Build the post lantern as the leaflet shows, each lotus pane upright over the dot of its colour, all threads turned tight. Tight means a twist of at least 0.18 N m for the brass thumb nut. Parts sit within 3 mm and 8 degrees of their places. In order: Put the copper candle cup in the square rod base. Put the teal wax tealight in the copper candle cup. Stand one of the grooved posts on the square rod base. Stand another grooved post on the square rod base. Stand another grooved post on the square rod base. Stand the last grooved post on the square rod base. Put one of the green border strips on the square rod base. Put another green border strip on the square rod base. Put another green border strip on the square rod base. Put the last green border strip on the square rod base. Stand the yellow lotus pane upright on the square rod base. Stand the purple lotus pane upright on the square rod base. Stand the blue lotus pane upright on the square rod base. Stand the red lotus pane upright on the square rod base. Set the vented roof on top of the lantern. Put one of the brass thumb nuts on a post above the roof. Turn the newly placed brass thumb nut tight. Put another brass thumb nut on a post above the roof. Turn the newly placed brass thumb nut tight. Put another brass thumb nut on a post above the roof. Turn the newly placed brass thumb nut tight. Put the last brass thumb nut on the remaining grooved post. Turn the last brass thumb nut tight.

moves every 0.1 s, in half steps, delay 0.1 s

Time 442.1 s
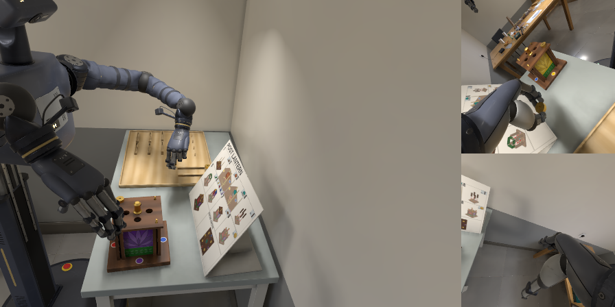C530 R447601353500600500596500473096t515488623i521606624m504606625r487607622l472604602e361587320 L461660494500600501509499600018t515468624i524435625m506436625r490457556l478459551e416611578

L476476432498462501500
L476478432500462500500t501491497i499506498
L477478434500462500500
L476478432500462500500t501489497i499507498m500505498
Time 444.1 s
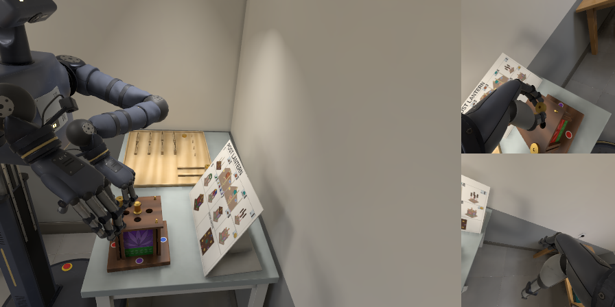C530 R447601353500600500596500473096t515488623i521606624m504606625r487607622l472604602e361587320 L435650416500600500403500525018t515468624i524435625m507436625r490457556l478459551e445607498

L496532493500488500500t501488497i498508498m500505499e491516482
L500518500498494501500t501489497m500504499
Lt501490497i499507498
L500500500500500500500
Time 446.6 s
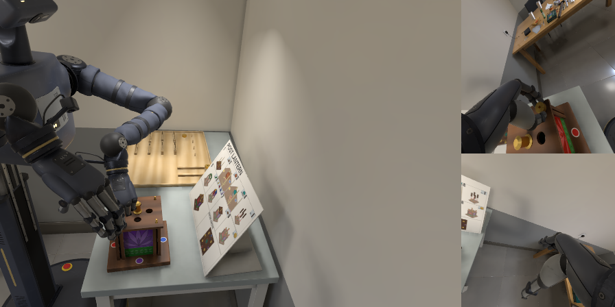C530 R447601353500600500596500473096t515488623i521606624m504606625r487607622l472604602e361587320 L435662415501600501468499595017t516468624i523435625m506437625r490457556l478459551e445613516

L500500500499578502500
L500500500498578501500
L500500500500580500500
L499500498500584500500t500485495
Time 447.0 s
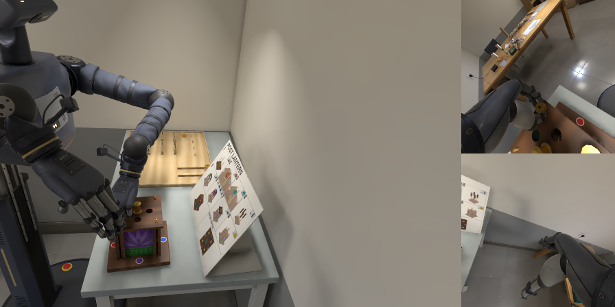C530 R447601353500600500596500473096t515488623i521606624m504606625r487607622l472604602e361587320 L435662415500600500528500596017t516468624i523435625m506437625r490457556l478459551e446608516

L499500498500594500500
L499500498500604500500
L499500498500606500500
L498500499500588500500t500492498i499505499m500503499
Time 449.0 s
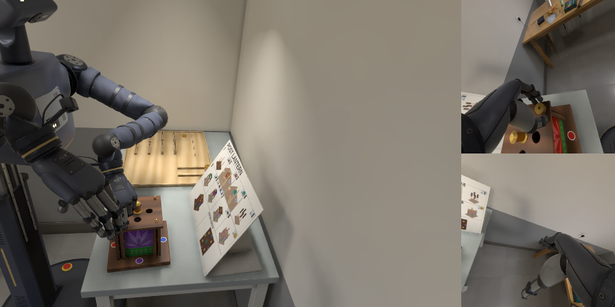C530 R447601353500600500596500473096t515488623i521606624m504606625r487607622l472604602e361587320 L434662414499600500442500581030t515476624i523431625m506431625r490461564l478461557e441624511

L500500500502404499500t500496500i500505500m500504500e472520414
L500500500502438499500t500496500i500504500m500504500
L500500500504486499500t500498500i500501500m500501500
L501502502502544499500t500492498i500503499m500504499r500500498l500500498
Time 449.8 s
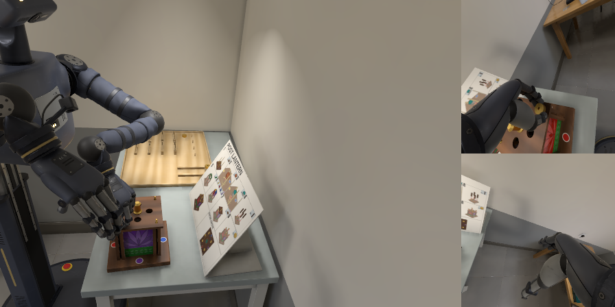C530 R447601353500600500596500473096t515488623i521606624m504606625r487607622l472604602e361587320 L434662414500600500425500566017t517469624i523438625m506436624r490460564l479461558e440624507

L502500501500602500500t498486496r500500497l501499498e523444548
L502500501499594502500r500500497l501499498
L502498501499586502500l500500498
L502498499498582501500r500499497l500500498
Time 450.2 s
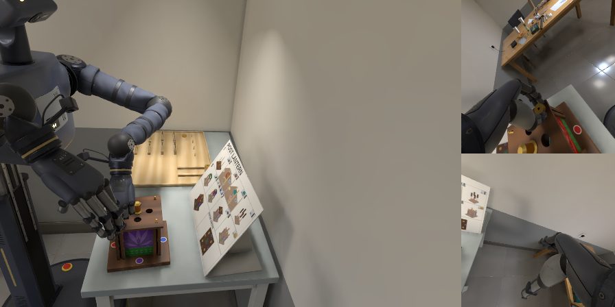C530 R447601353500600500596500473096t515488623i521606624m504606625r487607622l472604602e361587320 L434662414501600501481499598017t517469624i523438625m507436625r490460561l479460555e445614517

L502498499498582501500
L504500499499584502500t499485495l500499498
L502500499499592502500e497502441
L501500498498600501500r499499499l500499498
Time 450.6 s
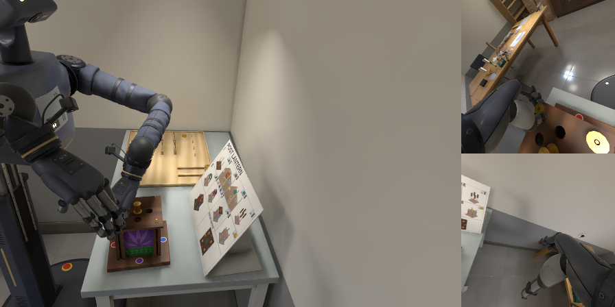C530 R447601353500600500596500473096t515488623i521606624m504606625r487607622l472604602e361587320 L434662414500600501548499588017t516469624i523438625m507436625r490459558l479460553e445612513

L501498498500606500500
L499498496501604502500t498488497i499505499m499506498r500499499e482484397
L499498496501574502500t499495499i500502499m500502499r501500500l500500501
Lt500501500i500499500m500499500
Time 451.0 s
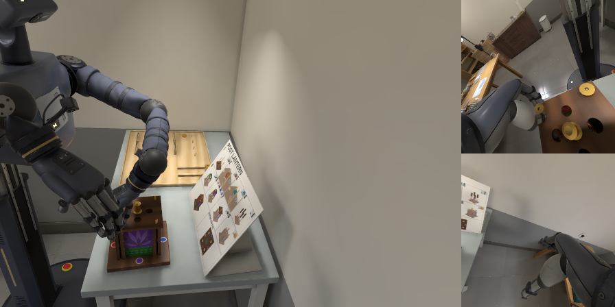C530 R447601353500600500596500473096t515488623i521606624m504606625r487607622l472604602e361587320 L435662415500600500595500531017t516469624i523438625m506436625r490458557l478459551e443610495

L498498499498474501500t500502500i500498500m500498500r500501501
L499500498498424501500t499502500i500497500m500496500
L500500500500400500500t499502499i500496500e518506593
L499500502500396500500
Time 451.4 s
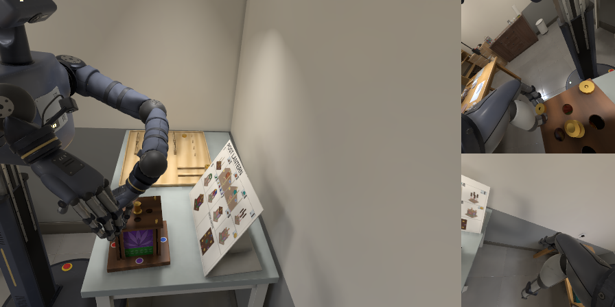C530 R447601353500600500596500473096t515488623i521606624m504606625r487607622l472604602e361587320 L435662414500600500594500535022t517472624i523436625m506435625r491459557l478459552e444611498

L498498501498404501500
L498498501498414501500t499502500i500499500m500499500r500500503l500500501
L498498501498418501500i500498500r500500504l501503503e502496541
L498500499498418501500t499502501r500501503l500501503e489542528
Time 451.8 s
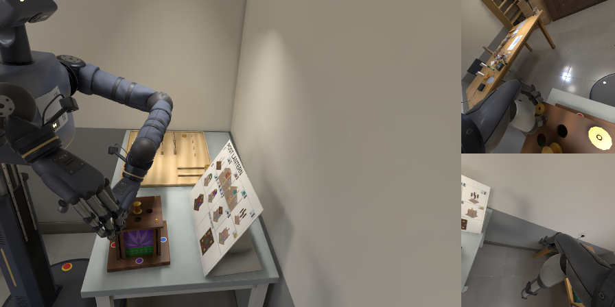C530 R447601353500600500596500473096t515488623i521606624m504606625r487607622l472604602e361587320 L435662414500600500539499592027t516474623i523433625m507432625r490459558l478459552e446609514

L498500501501416502500r499499504e480564511
L501500502500408500500r499500504l500500502
L502500499500402500500r500500504
L499500498500398500500r500500502l500500502
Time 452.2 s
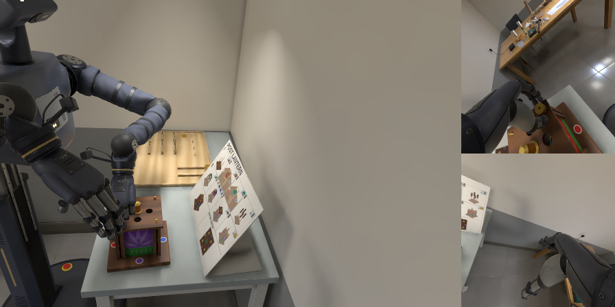C530 R447601353500600500596500473096t515488623i521606624m504606625r487607622l472604602e361587320 L434662414500600500476500597030t516476624i523431625m507431625r490459563l478460556e443618517

L499500498502394499500t499498500m500501501r500500502l501501503
L499500498502392499500t499495500i500504501m500504501
L502500499504394499500t500495500e467530405
L500500500504420499500t500495500i500504500m500505500l500500501e477512425
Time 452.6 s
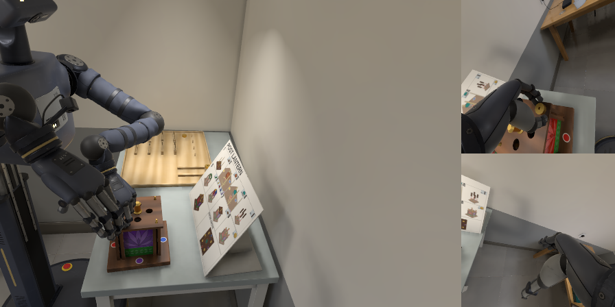C530 R447601353500600500596500473096t515488623i521606624m504606625r487607622l472604602e361587320 L434662414499600499415500553027t515474624i523432625m507432626r490460566l479461559e438628504

L498500501503458497500t500498499m500502499
L499502502504484499500t501493498i500503499m500505498r500500498l500499499e499494482
Lt502487496i499506498m499508497r500500497l501500497
Lt502485496i499507498m499509497l501499497
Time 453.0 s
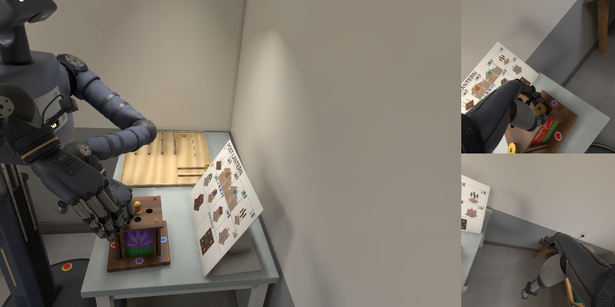C530 R447601353500600500596500473096t515488623i521606624m504606625r487607622l472604602e361587320 L434662414500600500401500517020t515471624i524436625m507435626r490460566l479461559e435629494

L501500502500500500500t501490498i499505499m500506498r500500497
Lm500505498r500500497l501500498
L500500500500532500500l500500498
L500500500500574500500t500490497r500500497l500500498
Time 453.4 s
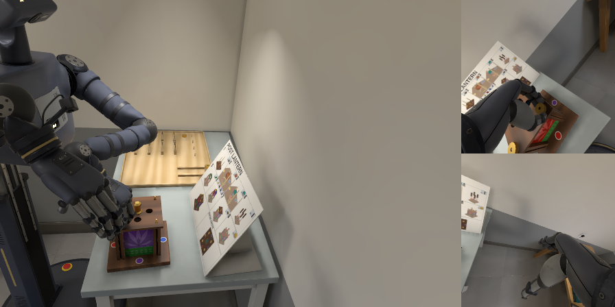C530 R447601353500600500596500473096t515488623i521606624m504606625r487607622l472604602e361587320 L434662414500600500401500517018t515470624i524436625m506437625r490460562l479460556e435629494

L501500502500598500500e535466586
L501500502500606500500t500488497r500499497l500499498
L500500500500606500500t500487496i499506498m500506498l500499498
L500500500499602502500t500485495i499507497m500507497r500499497l500499498
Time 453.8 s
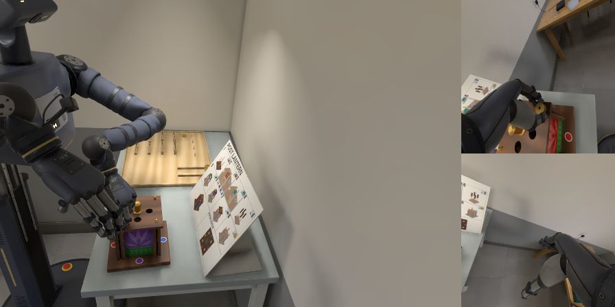C530 R447601354500600500596500473096t515488623i521606624m504606625r487607622l472604602e361587320 L434662414500600501425500566018t516469624i523436625m506437625r490460560l479460554e441622509

L500500500499596502500l500499498e520442538
L500500500499588502500i499507498r500499498
L500500500498582501500l500499499
L499500498498580501500r500499499
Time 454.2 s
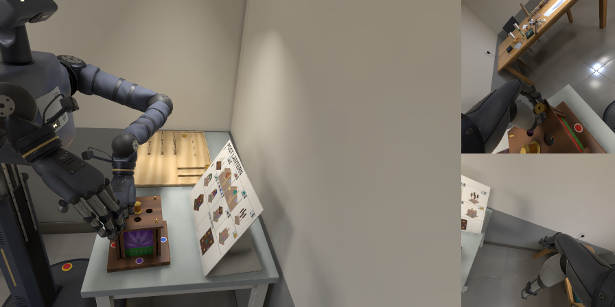C530 R447601353500600500596500473096t515488623i521606624m504606625r487607622l472604602e361587320 L435662414500600501497499600017t515469624i524437625m506436625r490458557l478459551e445611517

L499498498498582501500
L499500498501586502500
L499500498500596500500e495502431
L498500499500604500500
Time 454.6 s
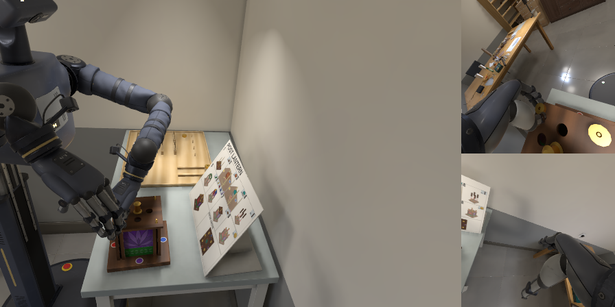C530 R447601353500600500596500473096t515488623i521606624m504606625r487607622l472604602e361587320 L435662414500600500548500588017t515469624i524437625m506437625r490458556l478458551e445611511

L498500499500606500500
L498498499501590502500t500492498i499504499m500504499e481486412
L496498499502554501500t500499500i500501500m500501500
L496500501502504499500t499501500i500499500m500498500
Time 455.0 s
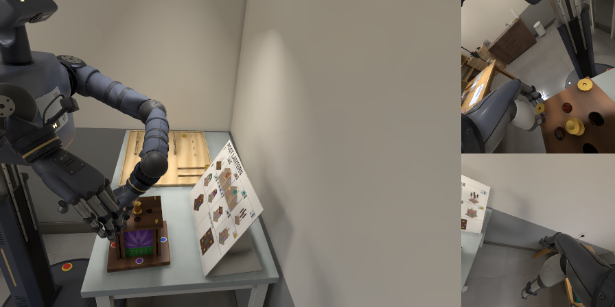C530 R447601353500600500596500473096t515488623i521606624m504606625r487607622l472604602e361587320 L435662414499600499597501525018t516469624i524437625m506437625r490458556l478458551e443610493

L498500501501448498500t499502500i500497500m500497500
L501500502501408498500t499502500i500496500m500495500e519510588
L499500504500396500500
L499500504498400501500t500501499e514490585
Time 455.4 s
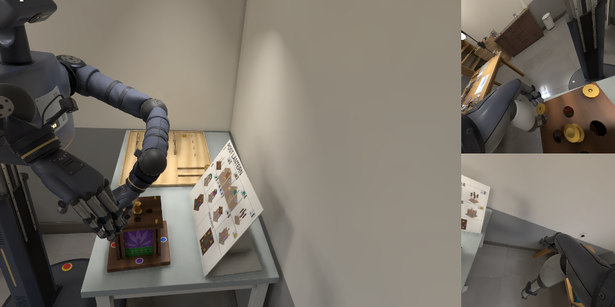C530 R447601353500600500596500473096t515488623i521606624m504606625r487607622l472604602e361587320 L435662414501600500585499552024t516473624i524434625m506434625r490458556l478458551e444611500

L498500501498410501500i500499500m500499500r500501502l500501501
L498500501500418500500t500501500i500499500m500499500r500501504l500502504
L498500501500420500500t500502500i500499500l501503504e500500533
L498500501500420500500t499501501i500499500r500501506l501501505e487548522
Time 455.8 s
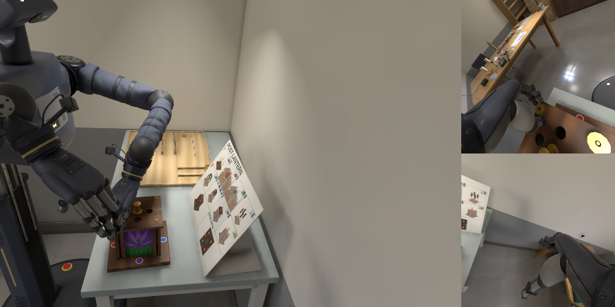C530 R447601353500600500596500473096t515488623i521606624m504606625r487607622l472604602e361587320 L434662414500600500533500594027t516474624i524432625m506432625r490459558l478459552e447607515

L500500500500418500500e479572507
L502500499500410500500r500501505l500500503
L500500500500404500500r500500502
L499500498500400500500r500500502l500500502
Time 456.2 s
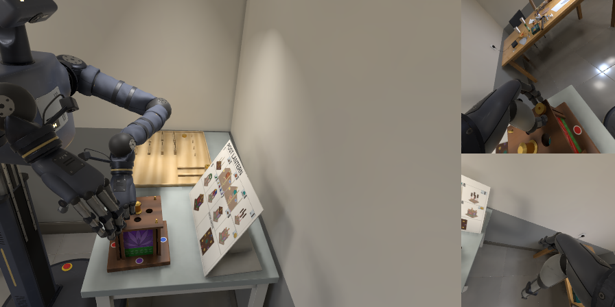C530 R447601354500600500596500473096t515488623i521606624m504606625r487607622l472604602e361587320 L434662414499600500472500596029t515475625i524431625m506431625r490460564l479460557e443618517

L499500498501396498500t500496500i500503500m501503500
L500500500501394498500t500495500i500504500m501505500l501500501
L500500500502396499500t500494500i500504500e468530409
L498500501502428499500i500504500m500504500
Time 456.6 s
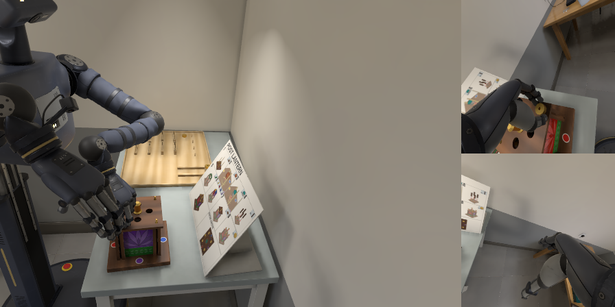C530 R447601353500600500596500473096t515488623i521606624m504606625r487607622l472604602e361587320 L435662414500600499413500550024t515472625i524433625m507434625r490460566l479461559e438627503

L498500501504468499500t501494498i500501499m499501499
L501502502504526499500t502488496i499503499m499504498r500500497l500500498
L501502502502576499500
L501500504500602500500i499504499m500505498l501500497e535462586
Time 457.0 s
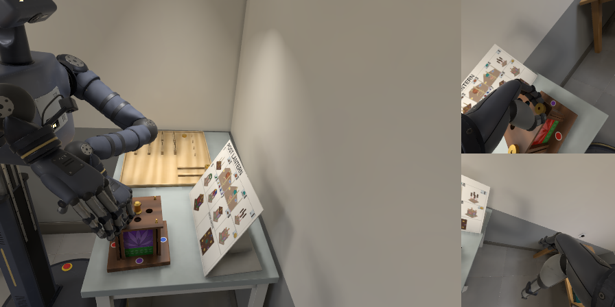C530 R447601353500600500596500473096t515488623i521606624m504606625r487607622l472604602e361587320 L434662414500600499402500522020t514471624i524436625m506435625r490460566l479461559e436629497

L501500502500608500500t500488496i499505498r500500497
L502500499501608502500t500487496i499507498m500506498l501500498
L500500500501606502500t499486496r500500497l500500498
L500500500498598501500r500500497l500500498e521440532
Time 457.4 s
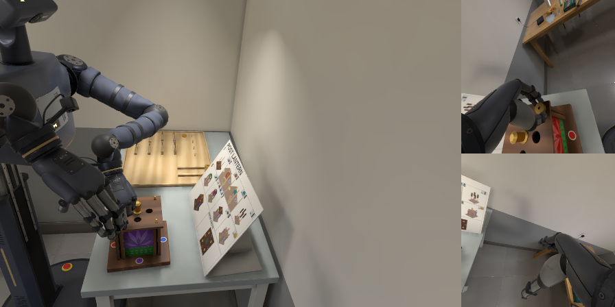C530 R447601354500600500596500473096t515488623i521606624m504606625r487607622l472604602e361587320 L434663414500600501451499587018t516469624i523436624m506436624r491460562l480461556e442620514

L500500500498588501500t499486496l500500498
L502498499498582501500r499499497l500499498
L501498498499580502500
L501500498501582502500
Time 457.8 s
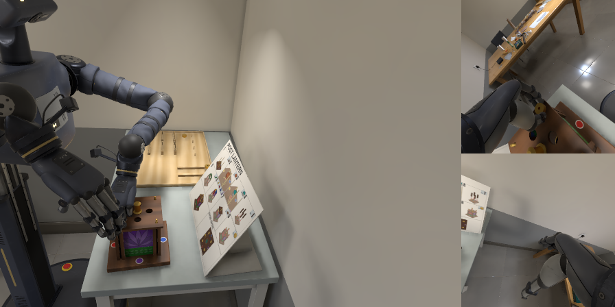C530 R447601353500600500596500473096t515488623i521606624m504606625r487607622l472604602e361587320 L434662414501600501509499600018t515469624i523436625m505436624r491460559l479460553e446610517

L499500498500590500500t498486496r500499499l500499499
L499500498500598500500e493504425
L499500498501604502500
L499500498501606502500t498487496i499505498m501505498r500499499l500499499
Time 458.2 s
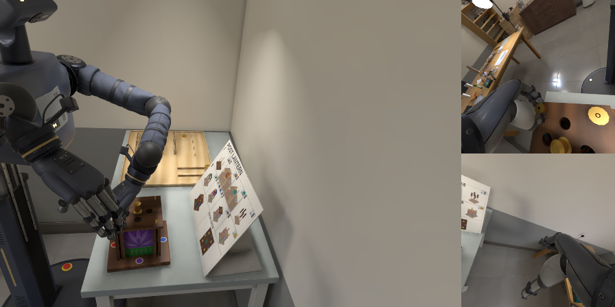C530 R447601354500600500596500473096t515488623i521606624m504606625r487607622l472604602e361587320 L435663414501600500574499568018t515469624i523436625m505437624r490459557l478459552e445612506

L498498499501580502500t499494498i500502499m500502499e483486420
L496498499501542502500t500501500i500499500m499500500r500501500l500501500
L496500499502486499500t500502500i500498500m499498500r500501501l500501501
L498500501502432499500t500503500i500497500m500497500
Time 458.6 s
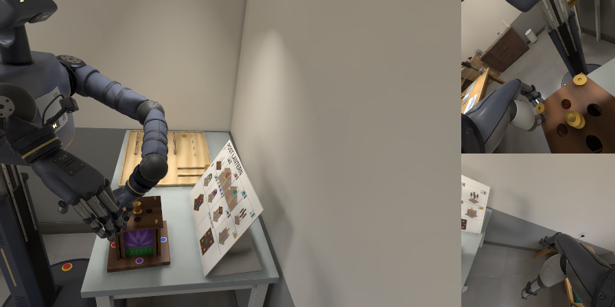C530 R447601353500600500596500473096t515488623i521606624m504606625r487607622l472604602e361587320 L435662414500600499598500518019t515470624i524435625m505437624r490458556l478458551e442610491

L499500502500402500500i500497500m500496500e518510594
L499500504500394500500i500499500
L499498502500400500500
L498498501498410501500t500502500m501499500r500500502l501501502e509478560
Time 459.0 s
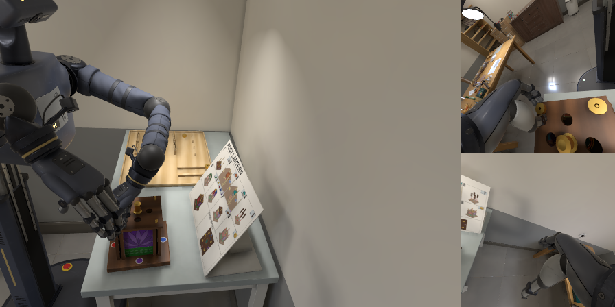C530 R447601353500600500596500473096t515488623i521606624m504606625r487607622l472604602e361587320 L435663414501600501570499572026t515473624i523432625m505433624r490459557l478459552e445611507

L496500499498418501500i500499500r500501504l501501504e503490545
L496500501499420502500i500498501m501499501l500501503e490538532
L498500501501416502500r500500506e481566515
L502500501500410500500r500500504l500500502
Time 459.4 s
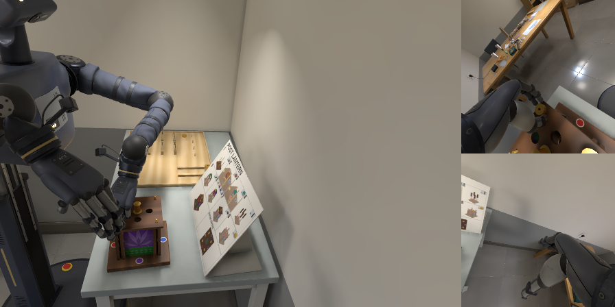C530 R447601353500600500596500473096t515488623i521606624m504606625r487607622l472604602e361587320 L434662414500600500513500599028t515475624i523432625m506432625r490460561l478460555e445612517

L502500499499404498500m500499500r500499503
L499500498502398499500r500500502
L499500498502394499500l500500502
L499500498501394498500t500496500i500505500m500505500l501501503
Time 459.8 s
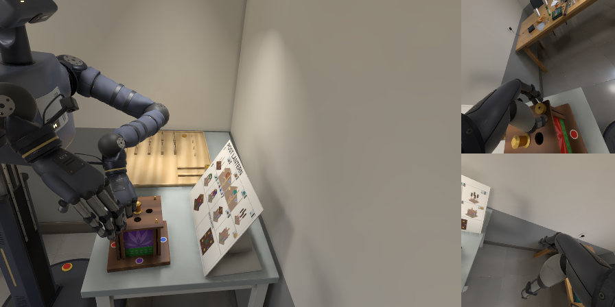C530 R447601353500600500596500473096t515488623i521606624m504606625r487607622l472604602e361587320 L434662414499600500445500584029t515475624i523431625m506431625r490459565l478460557e442622513

L500500500501394498500
L498500501502414499500i500505500m500505500e469522421
L498500501502450499500t500501500i500501500m500501500e486500452
L501500502504478499500t500496499i500503499m500502499l500500499
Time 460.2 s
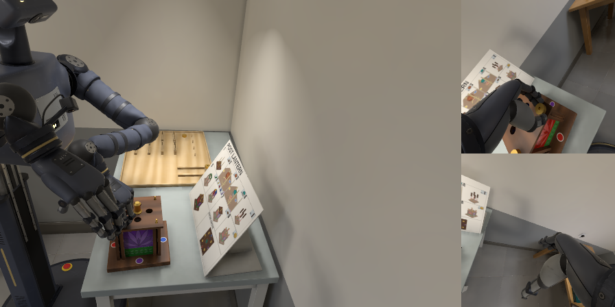C530 R447601353500600500596500473096t515488623i521606624m504606625r487607622l472604602e361587320 L434662414500600499405500532023t515472624i523435626m506435625r490460566l479461560e435630497

Lt501490497i499505498m500505497r500500497l500500498
Lt501488497i499506498m500506497l501500497
Lt501491498i500504499m500504499r500500497
Lt500490498i500505499m500505499r500500497l501500497
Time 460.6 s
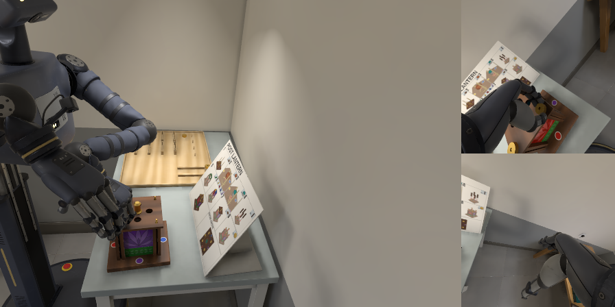C530 R447601353500600500596500473096t515488623i521606624m504606625r487607622l472604602e361587320 L435662414500600500401500516019t515471624i523437625m506436624r490460565l479461558e435629494

L501500502500524500500
L501500502500566500500t500489497m500506498r500500497l500500498e530476558
L501500502500596500500t500488497i499506499m500506498r500500497l500500498
L501502502501606502500t501487497m500507498l500500498
